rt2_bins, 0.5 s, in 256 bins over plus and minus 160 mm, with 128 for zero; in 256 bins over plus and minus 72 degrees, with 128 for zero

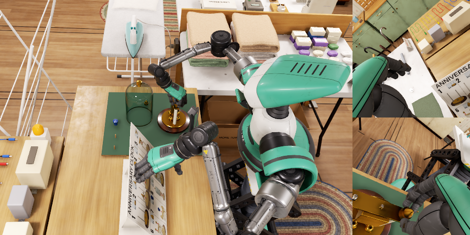R 338 -344 188, 0 0 -100, -98 18 0, 16, tips 15 28 124, 24 60 125, 6 58 126, -10 40 66, -22 39 59. L 436 240 492, 0 0 -100, -100 0 0, 96, tips 15 12 123, 21 -106 124, 4 -106 125, -13 -107 122, -28 -104 102. Base. Camera 473 801 1336, -8 -67 -73, -100 4 7

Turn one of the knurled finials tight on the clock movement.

0 127 128 128 129 128 26 253 129 134 126 128 126 127 127 124 126 128 128 124 129 129 125 128 128 128 128 128 128 0 128 128 128 128 128 128 128 128 128 128 128 128 128 128 128 128 128 128
